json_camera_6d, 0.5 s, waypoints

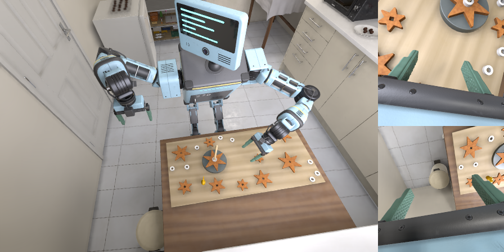R -230 -28 787, 5 57 82, 99 -15 4, 110. L 334 152 1004, -56 63 54, -33 -77 55, 82. Base. Camera 1769, -5 -57 -82
{"right": {"position": [-0.230, -0.028, 0.787], "rotation": [-0.145, -0.806, 0.574, 0.988, -0.146, 0.044], "gripper": 0.110}, "left": {"position": [0.334, 0.152, 1.004], "rotation": [-0.758, -0.129, -0.640, -0.330, -0.770, 0.546], "gripper": 0.082}, "base": [0.000, 0.000, 0.000]}

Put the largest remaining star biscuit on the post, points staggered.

{"right": {"position": [-0.230, -0.028, 0.787], "rotation": [-0.145, -0.806, 0.574, 0.988, -0.146, 0.044], "gripper": 0.110}, "left": {"position": [0.526, 0.166, 0.992], "rotation": [-0.863, -0.277, -0.423, -0.015, -0.823, 0.568], "gripper": 0.082}, "base": [0.000, 0.000, 0.000]}
